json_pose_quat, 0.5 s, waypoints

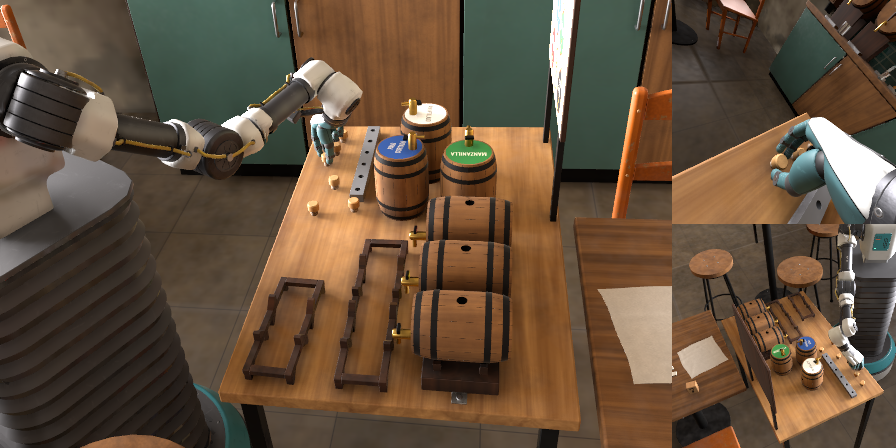R 636 -151 28, 0 0 -100, 50 87 0, 24, tips 15 27 124, 23 67 125, 6 65 125, -10 40 66, -21 39 59. Base. Camera -405 -1150 918, 58 55 -60, 63 -77 -10
{"arm": {"position": [0.636, -0.151, 0.028], "rotation": [0.002, -0.259, -0.966, 0.002], "gripper": 0.024, "thumb": [0.015, 0.027, 0.124], "index": [0.023, 0.067, 0.125], "middle": [0.006, 0.065, 0.125], "ring": [-0.010, 0.040, 0.066], "little": [-0.021, 0.039, 0.059]}, "base": [0.000, 0.000, 0.000]}

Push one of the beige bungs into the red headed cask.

{"arm": {"gripper": 0.005, "thumb": [0.015, 0.032, 0.124], "index": [0.023, 0.061, 0.125], "middle": [0.006, 0.061, 0.124]}}
